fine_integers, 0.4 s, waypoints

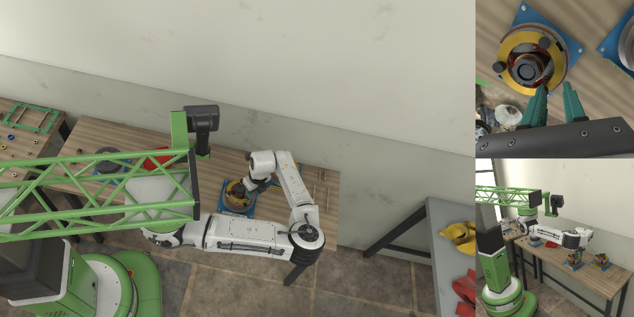R 646 208 99, 0 0 -100, 91 41 0, 28. Base. Camera 373 -378 1313, 16 52 -84, 98 -15 10
64598,20835,9853,17015,26408,-49,2771,0,0,0

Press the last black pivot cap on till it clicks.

64593,20821,8629,17011,26387,-30,2826,1,-5,1
